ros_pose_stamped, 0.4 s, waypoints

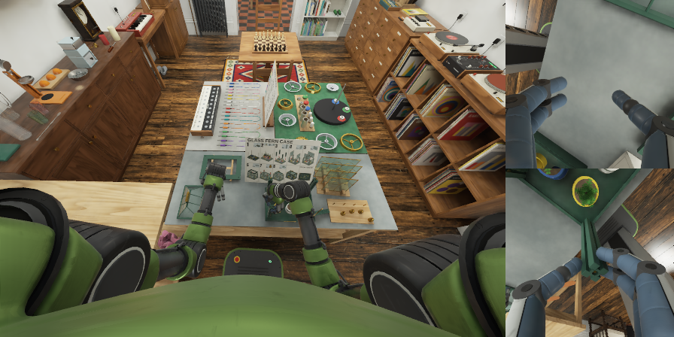R 358 -72 195, -18 8 -98, -69 -73 6, 16, tips 0 -17 144, 12 16 146, -12 17 146. L 447 205 102, -33 -1 -94, 89 34 -31, 55, tips 0 36 145, 12 -36 147, -12 -36 146. Base. Camera 99 4 986, 51 3 -86, 5 -100 0
right_pose: {position: {x: 0.3582, y: -0.0724, z: 0.1947}, orientation: {x: -0.924, y: 0.370, z: 0.097, w: 0.006}}
right_gripper: {position: 0.0164}
right_thumb: {thumb_x: 0.0000, thumb_y: -0.0171, thumb_z: 0.1440}
right_index: {index_x: 0.0115, index_y: 0.0162, index_z: 0.1457}
right_middle: {middle_x: -0.0115, middle_y: 0.0165, middle_z: 0.1460}
left_pose: {position: {x: 0.4467, y: 0.2046, z: 0.1017}, orientation: {x: -0.565, y: -0.808, z: 0.099, w: 0.135}}
left_gripper: {position: 0.0550}
left_thumb: {thumb_x: 0.0000, thumb_y: 0.0364, thumb_z: 0.1450}
left_index: {index_x: 0.0115, index_y: -0.0356, index_z: 0.1468}
left_middle: {middle_x: -0.0115, middle_y: -0.0357, middle_z: 0.1463}
base: {forward: 0.0000, left: 0.0000, turn_left: 0.000}

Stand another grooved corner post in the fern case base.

right_pose: {position: {x: 0.3592, y: -0.0733, z: 0.1720}, orientation: {x: -0.924, y: 0.371, z: 0.090, w: 0.009}}
right_gripper: {position: 0.0023}
right_thumb: {thumb_x: 0.0000, thumb_y: -0.0053, thumb_z: 0.1394}
right_index: {index_x: 0.0115, index_y: 0.0055, index_z: 0.1412}
right_middle: {middle_x: -0.0115, middle_y: 0.0057, middle_z: 0.1415}
left_pose: {position: {x: 0.4469, y: 0.2048, z: 0.1016}, orientation: {x: -0.565, y: -0.808, z: 0.099, w: 0.136}}
left_gripper: {position: 0.0552}
left_thumb: {thumb_x: 0.0000, thumb_y: 0.0366, thumb_z: 0.1451}
left_index: {index_x: 0.0115, index_y: -0.0359, index_z: 0.1468}
left_middle: {middle_x: -0.0115, middle_y: -0.0356, middle_z: 0.1464}
base: {forward: 0.0001, left: -0.0005, turn_left: 0.000}
